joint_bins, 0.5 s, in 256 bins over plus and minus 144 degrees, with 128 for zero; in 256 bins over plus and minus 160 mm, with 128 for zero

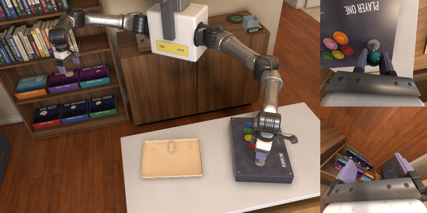R joints 115 56 -102 93 105 -97 122, 534 -360 1090, 1 2 -100, 100 7 2, 94. L joints 91 63 -92 52 -89 89 85, 550 646 938, 0 0 -100, 99 11 0, 33. Torso joints 337. Base. Camera 1331 727 1860, -62 -43 -66, -50 86 -10

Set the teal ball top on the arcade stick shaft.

128 128 128 128 128 128 128 255 127 128 128 128 128 127 128 64 128 128 128 128
